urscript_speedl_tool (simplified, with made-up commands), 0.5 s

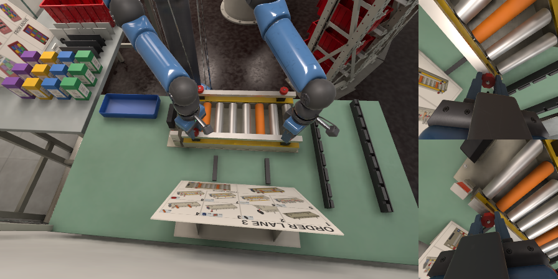R -91 613 330, 0 100 0, 62 0 78, 29. L 244 615 304, 0 100 0, 77 0 64, 29. Base. Camera 730, -6 90 43, 100 6 0

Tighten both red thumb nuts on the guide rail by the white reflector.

right: speedl(in_tool([0.000, 0.000, 0.000, 0.00, 0.00, 0.00]), a=5)
right: rq_move(145)
left: speedl(in_tool([0.000, 0.000, 0.000, 0.00, 0.00, 0.00]), a=5)
left: rq_move(145)
set_base([0.000, 0.000, 0.000])
